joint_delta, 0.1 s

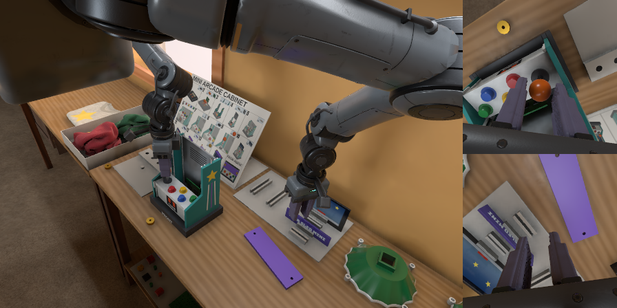R joints 76 48 -123 95 -48 -13 71, 403 -308 141, 0 0 -100, -90 44 0, 25. L joints 57 20 -108 111 -73 -40 140, 234 64 153, 1 0 -100, 63 78 0, 33. Torso joints 711. Base. Camera -122 -534 728, 58 55 -60, 71 -70 6

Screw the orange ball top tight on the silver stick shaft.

R501501500501499500500500 L530490465505526516326496
